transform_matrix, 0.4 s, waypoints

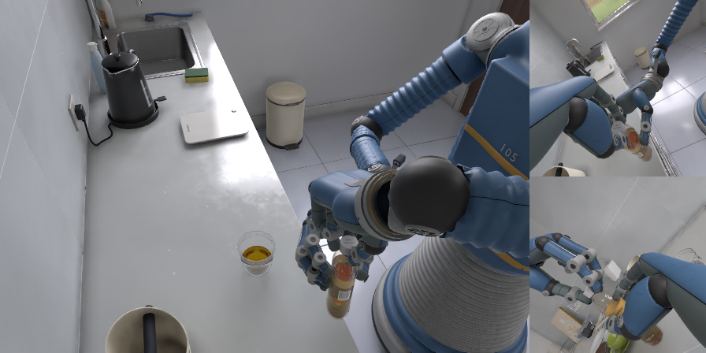R 703 201 1029, 28 96 -2, 96 -28 6, 41, tips 27 39 198, 37 106 199, 7 105 199, -22 103 193. L 706 209 1113, 1 0 -100, -6 100 0, 18, tips 31 -54 197, 43 -102 200, 10 -93 198, -19 -69 90. Camera 972 590 1702, -20 -70 -69, -96 28 0
right matrix: -0.047 0.959 0.281 0.703 0.038 -0.279 0.959 0.201 0.998 0.056 -0.023 1.029; gripper: 0.041; thumb: 0.027 0.039 0.198; index: 0.037 0.106 0.199; middle: 0.007 0.105 0.199; ring: -0.022 0.103 0.193
left matrix: -0.998 -0.059 0.013 0.706 -0.059 0.998 0.000 0.209 -0.012 -0.001 -1.000 1.113; gripper: 0.018; thumb: 0.031 -0.054 0.197; index: 0.043 -0.102 0.200; middle: 0.010 -0.093 0.198; ring: -0.019 -0.069 0.090

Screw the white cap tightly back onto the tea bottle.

right matrix: -0.041 0.965 0.259 0.702 0.042 -0.258 0.965 0.203 0.998 0.050 -0.030 1.028; gripper: 0.026; thumb: 0.031 0.089 0.181; index: 0.036 0.079 0.191; middle: 0.007 0.089 0.194; ring: -0.022 0.099 0.192
left matrix: -0.998 0.061 0.004 0.704 0.061 0.998 0.001 0.207 -0.004 0.001 -1.000 1.113; gripper: 0.003; thumb: 0.019 -0.095 0.180; index: 0.038 -0.072 0.188; middle: 0.010 -0.083 0.193
